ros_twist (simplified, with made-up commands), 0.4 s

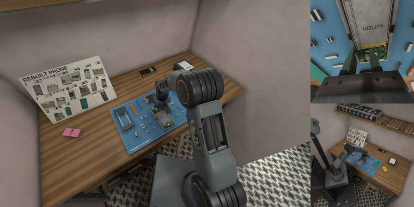R 485 218 39, 0 0 -100, -65 76 0, 34. Base. Head 10 53. Camera 12 178 696, 60 10 -80, 17 -99 0

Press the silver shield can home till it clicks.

twist: {linear: {x: -0.002, y: 0.001, z: -0.022}, angular: {x: 0.00, y: 0.00, z: 0.00}}
gripper: {position: 0.034}
cmd_vel: {linear: {x: 0.000, y: 0.000}, angular: {z: 0.000}}
head: {pan: 0.00, tilt: 0.00}
